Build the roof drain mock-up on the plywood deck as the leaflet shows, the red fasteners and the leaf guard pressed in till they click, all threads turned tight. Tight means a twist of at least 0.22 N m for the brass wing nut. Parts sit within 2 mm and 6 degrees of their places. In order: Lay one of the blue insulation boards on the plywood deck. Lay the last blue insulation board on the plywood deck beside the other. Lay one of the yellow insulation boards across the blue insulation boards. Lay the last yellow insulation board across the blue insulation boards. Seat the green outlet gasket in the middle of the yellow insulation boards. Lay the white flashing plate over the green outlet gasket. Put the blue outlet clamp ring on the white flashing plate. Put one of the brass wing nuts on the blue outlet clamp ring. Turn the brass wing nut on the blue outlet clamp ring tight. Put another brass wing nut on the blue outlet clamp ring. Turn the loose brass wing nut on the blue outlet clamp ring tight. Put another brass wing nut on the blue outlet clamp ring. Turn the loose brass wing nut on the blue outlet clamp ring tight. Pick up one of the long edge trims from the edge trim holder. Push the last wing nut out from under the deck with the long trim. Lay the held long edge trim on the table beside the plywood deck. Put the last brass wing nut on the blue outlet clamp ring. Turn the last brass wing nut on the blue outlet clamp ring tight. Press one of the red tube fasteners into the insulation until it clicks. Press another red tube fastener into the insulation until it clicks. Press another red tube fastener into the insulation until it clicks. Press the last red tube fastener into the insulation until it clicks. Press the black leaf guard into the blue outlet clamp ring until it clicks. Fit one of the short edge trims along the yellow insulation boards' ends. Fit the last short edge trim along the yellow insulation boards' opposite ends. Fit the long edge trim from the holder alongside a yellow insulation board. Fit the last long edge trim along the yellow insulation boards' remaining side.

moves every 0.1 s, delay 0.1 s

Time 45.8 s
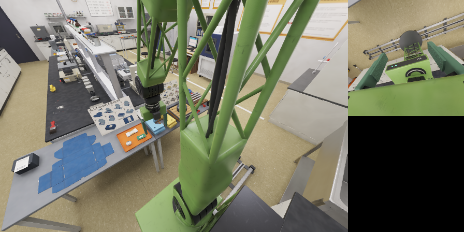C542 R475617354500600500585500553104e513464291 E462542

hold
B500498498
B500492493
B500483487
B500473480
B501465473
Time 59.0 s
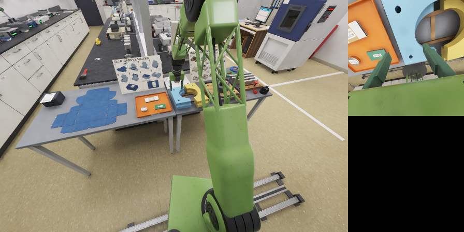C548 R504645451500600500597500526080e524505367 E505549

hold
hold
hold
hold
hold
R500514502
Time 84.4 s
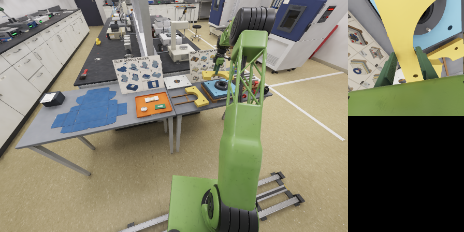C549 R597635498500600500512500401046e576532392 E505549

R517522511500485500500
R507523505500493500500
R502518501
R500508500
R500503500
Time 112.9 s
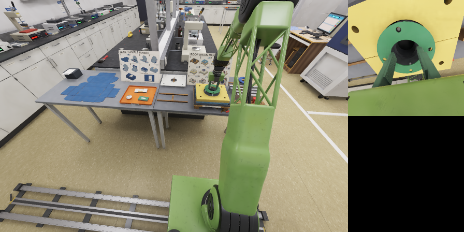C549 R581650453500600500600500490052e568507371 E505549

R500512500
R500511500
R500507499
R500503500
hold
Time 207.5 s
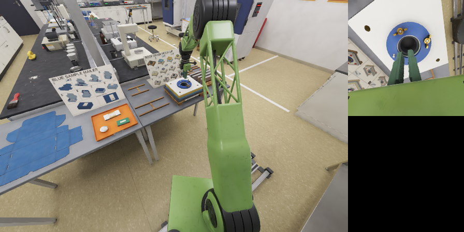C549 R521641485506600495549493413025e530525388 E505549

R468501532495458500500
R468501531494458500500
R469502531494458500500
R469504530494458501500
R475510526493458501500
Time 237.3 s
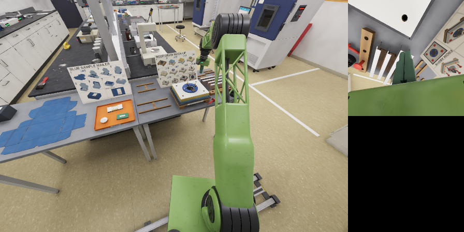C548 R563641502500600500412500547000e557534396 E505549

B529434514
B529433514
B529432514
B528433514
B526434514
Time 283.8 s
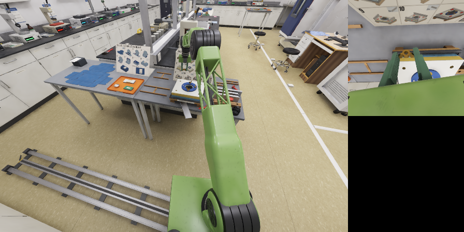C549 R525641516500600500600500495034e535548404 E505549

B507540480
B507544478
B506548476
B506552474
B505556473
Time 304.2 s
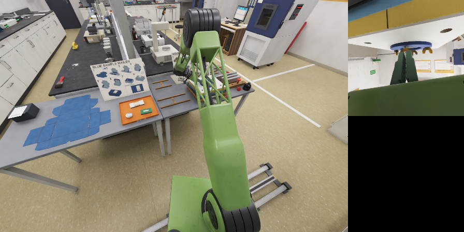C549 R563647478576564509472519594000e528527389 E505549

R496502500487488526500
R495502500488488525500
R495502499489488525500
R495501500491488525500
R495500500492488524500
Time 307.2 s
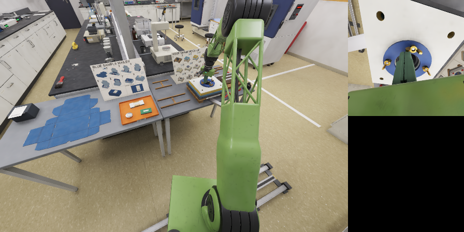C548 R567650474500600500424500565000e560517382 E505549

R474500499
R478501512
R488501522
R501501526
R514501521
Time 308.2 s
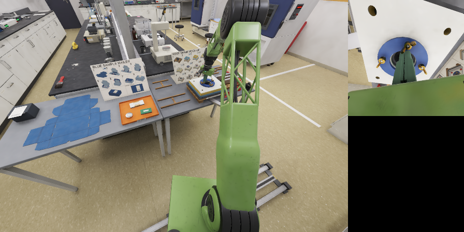C549 R569651478500600500424500565000e561520384 E505549

R482500482
R476500493
R476500508
R482500519
R495501526
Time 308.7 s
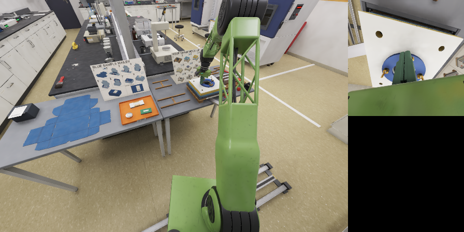C548 R559650477500600500424500565000e555519384 E505549

R510501523
R521500515
R525500502
R523501488
R514501478
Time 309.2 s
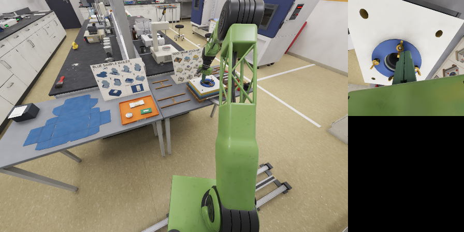C549 R568651481500600500424500565000e560522386 E505549

R500500474
R487499478
R477499488
R475500502
R480501516
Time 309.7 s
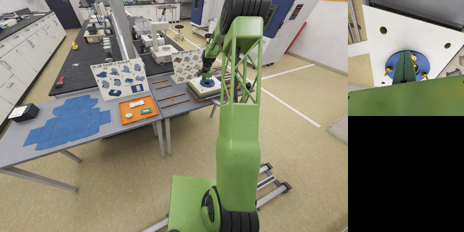C548 R562651474500600500424500565000e557517382 E505549

R489500522
R500501521
R507501516
R510500512
R511500507
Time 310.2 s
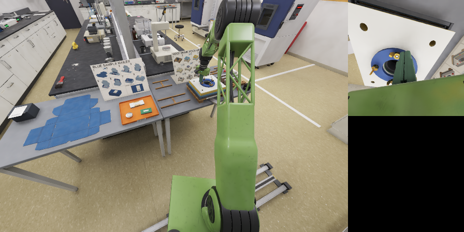C549 R561651483500600499424500565000e556523387 E505549

R511500504
R511501501
R510501500
R509501499
hold
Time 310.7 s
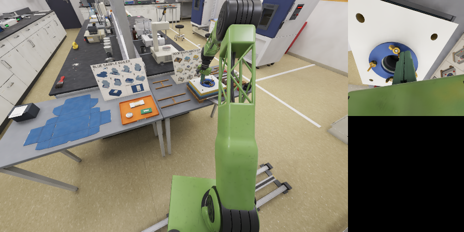C549 R564651484499600500424500565000e559524388 E505549

hold
hold
R508500499
hold
R509500498
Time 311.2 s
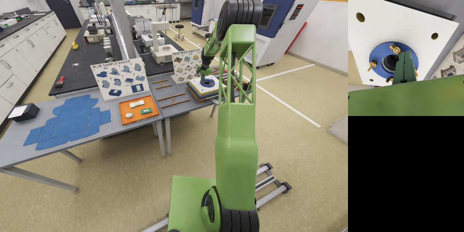C549 R564651484499600500424499565000e559524388 E505549

R510501498
hold
R510501498
hold
hold
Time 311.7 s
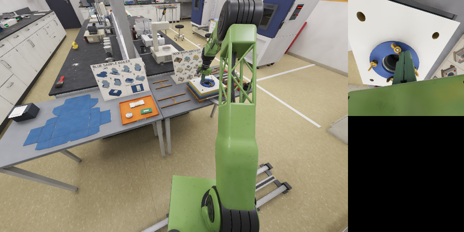C549 R565651484499600500424499565000e559523388 E505549

hold
R504497499
R501493500
R501487500
R502484499
R503488498
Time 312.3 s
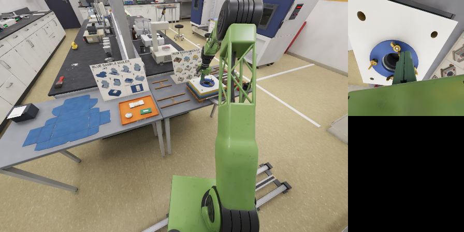C549 R564648484499600500424499565000e558522386 E505549

hold
hold
hold
hold
hold
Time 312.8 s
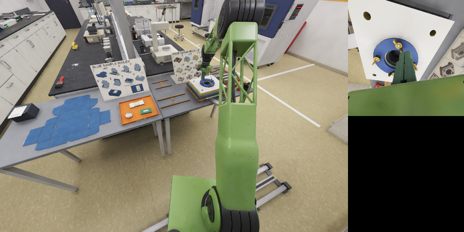C548 R564646484500600500424500565000e558522386 E505549

R504490499
R511482498499502501540
R532485495497503501540
R553496493496503501540
R565501492496504501536
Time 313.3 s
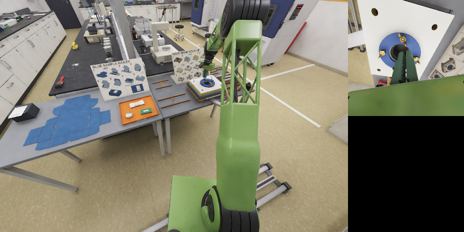C548 R574641482499600497426501567017e566521384 E505549

R567499491496505501500
R567500491496504500500
R567501491496504500500
R567501491496504500500
R566503492496504500500
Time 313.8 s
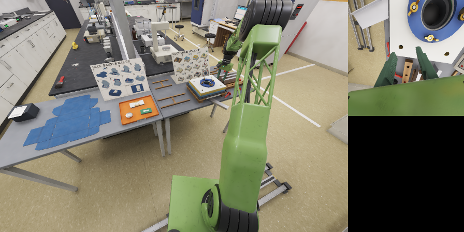C548 R610641477497599490431505573047e587526384 E505549

R556513492496504500500
R543527494495505500500
R525539497496504500500
R510543498497503500500
R501535499498502499500
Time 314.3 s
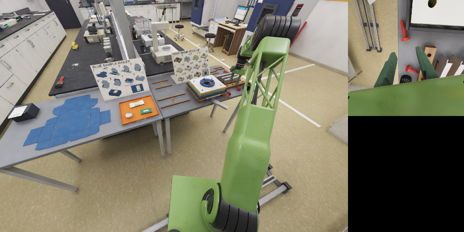C549 R633654474495598483437510577047e600539390 E505549

R499525499
R499512499499501500500
hold
hold
hold
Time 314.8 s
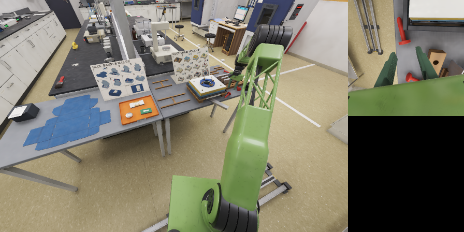C549 R633663474495598481439512578047e601542392 E505549

hold
hold
R500500500
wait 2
R500510498
R499521495
R499526494
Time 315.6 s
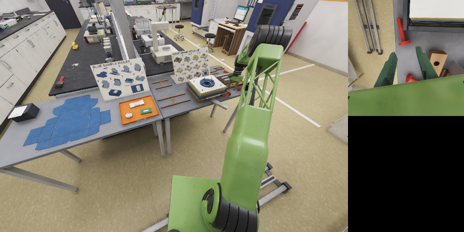C549 R633667473495598481439512578047e601544393 E505549

R499523494
R499520495
R499515497
R500507499
R500502500
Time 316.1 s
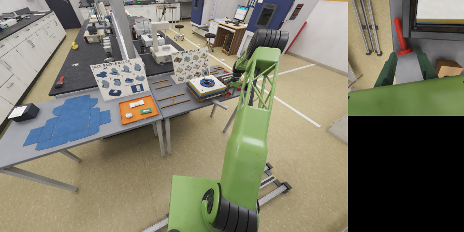C549 R632676471495598481439512578047e602547395 E505549

R500500500
R500500500500500500477
hold
R500500500
hold
hold
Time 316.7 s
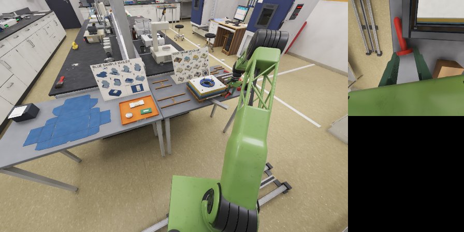C549 R633676471495598481439512578034e602547395 E505549

hold
hold
hold
R500488500
R500475500
R500463500
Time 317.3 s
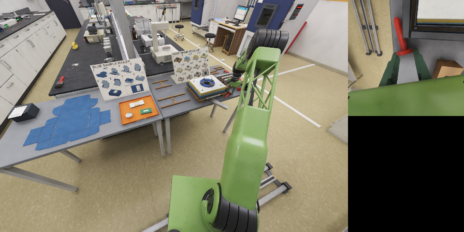C549 R632673471495598481439512578033e602544393 E505549

R500458500
R500445500
R500436500
R500432500
R499432501
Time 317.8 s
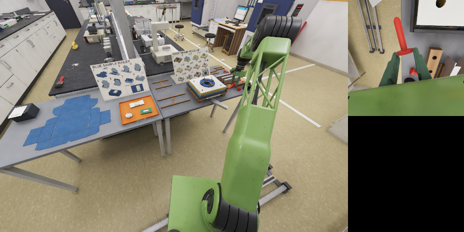C548 R633644471495598481439512578033e598530384 E505549

R495434504498503495500
R490441510497507489500
R482460519497513480500
R477478526497518471500
R472491530498520466500
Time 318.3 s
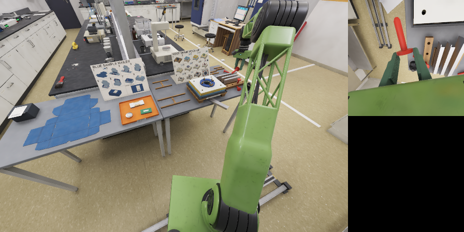C548 R627615477513596477455526585033e585526385 E505549

R471496531500521464500
R470497532503520463500
R467497535506519461500
R467495534508517460500
R468495533509514461500
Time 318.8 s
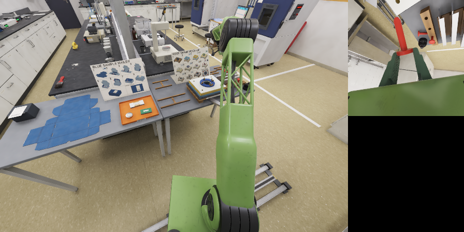C548 R611611494560572467512533594033e560546403 E505549

R470501531510512464500
R472513528511509467500
R478528522509506473500
R487540512504503484500
R496544504501500494500
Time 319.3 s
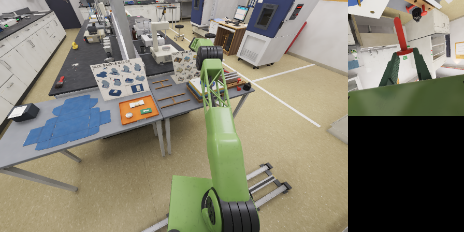C549 R597617507585537463539501592033e546575418 E505549

R500536501
R499522500
R500512500
R500503500
hold
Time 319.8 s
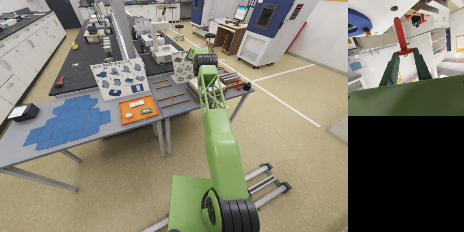C548 R597630508587534463539500592033e545579419 E505549

hold
hold
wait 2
R501507499500501500500
R501513499
R501516500
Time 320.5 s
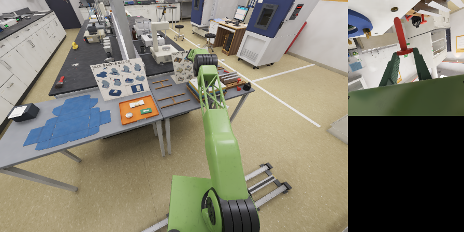C548 R597632508586534463540500592033e545581420 E505549

R500514499
R500519500
R500525500
R500527500
R500523500
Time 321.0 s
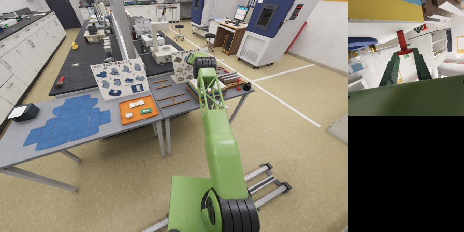C549 R597643508586534463540500592033e545587421 E505549

R500516500
R500511500
R500508500
R500508500
R500509500500500500500
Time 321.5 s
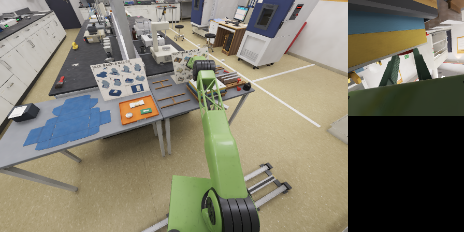C548 R597649508586534463540500592033e545590423 E505549

R500508500
R500505500
R500502500
R500501500
hold
hold
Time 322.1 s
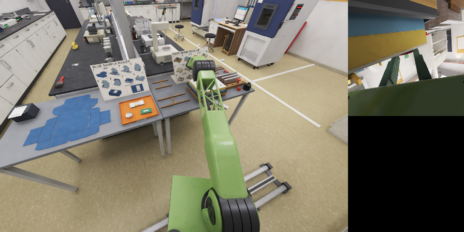C548 R597649508586534463540500592033e545590422 E505549

R499501500500500500510
R499501500500500500509
hold
hold
R500493500
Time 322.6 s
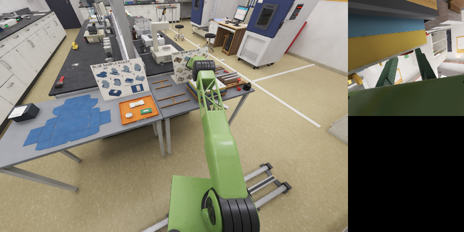C548 R597649508587534463540500592042e545590422 E505549

R500480500
R501461499501500501504
R501445499
R507446493505502502500
R517464485513504504500
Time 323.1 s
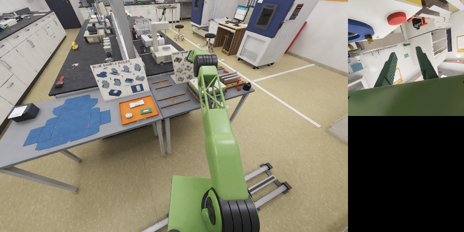C549 R598629506585536463541497591046e547576418 E505549

R525477478518505506500
R530487472522507508500
R534499468526509510500
R539504464529512512500
R540505461530514515500
